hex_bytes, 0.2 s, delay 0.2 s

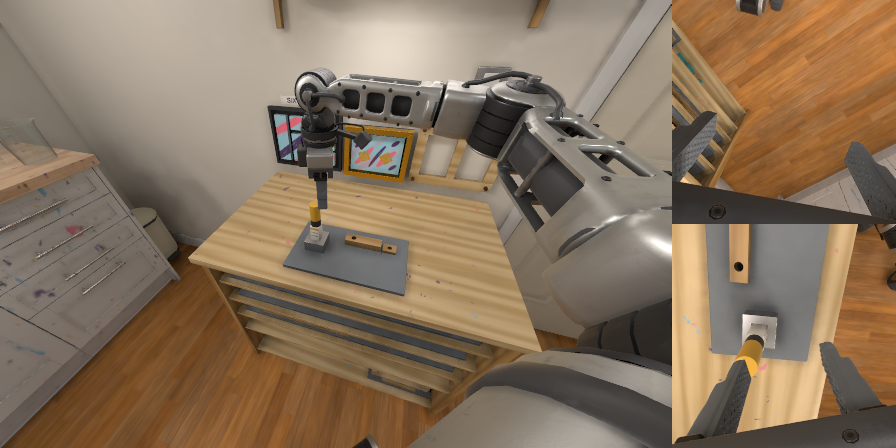R -31 286 436, 0 100 1, 4 1 -100, 60. L -363 225 14, 0 100 0, -89 0 -45, 110. Base. Head -27 41. Camera 516, 0 65 76, 100 0 0

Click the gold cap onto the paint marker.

80E8167F87FC7F7801742800800800800800800000800800800800800
